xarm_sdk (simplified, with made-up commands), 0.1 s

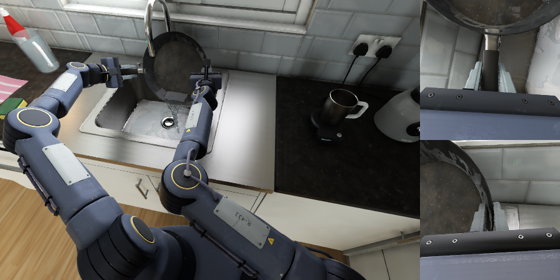R 724 167 141, 97 17 -18, 18 -98 4, 12. L 710 490 94, 80 -41 -44, -53 -14 -84, 26. Camera 46 19 630, 57 11 -81, 20 -98 0
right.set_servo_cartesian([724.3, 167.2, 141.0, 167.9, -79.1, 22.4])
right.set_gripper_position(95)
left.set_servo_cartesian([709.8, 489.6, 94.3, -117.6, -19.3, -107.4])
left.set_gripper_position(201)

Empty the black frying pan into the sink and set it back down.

right.set_servo_cartesian([721.6, 177.5, 150.3, 115.0, -83.9, 72.9])
right.set_gripper_position(0)
left.set_servo_cartesian([720.7, 496.2, 102.2, -108.8, -16.8, -110.6])
left.set_gripper_position(5)
